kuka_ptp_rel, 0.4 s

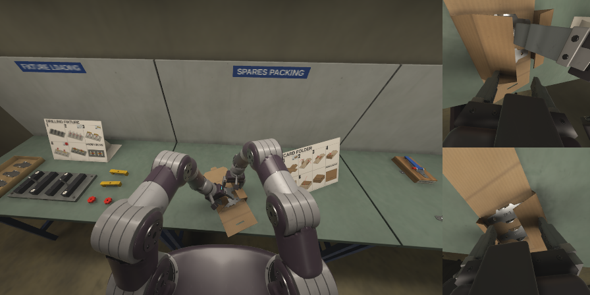R joints -13 47 23 80 16 29 -7, 488 -57 937, -1 14 -99, 10 -99 -14, 92. L joints -14 22 61 79 83 34 -57, 401 -21 949, 5 -58 -81, 9 -81 58, 69. Torso joints 823. Base. Camera 24 1 1703, 72 1 -70, 1 -100 0

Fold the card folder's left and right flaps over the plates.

R: PTP_REL {A1 0.33, A2 -0.18, A3 -0.09, A4 -0.09, A5 0.43, A6 0.57, A7 -1.02}
R: GRIP(94.0)
L: PTP_REL {A1 0.34, A2 -0.53, A3 -0.15, A4 0.88, A5 -0.53, A6 -0.25, A7 0.57}
L: GRIP(68.2)
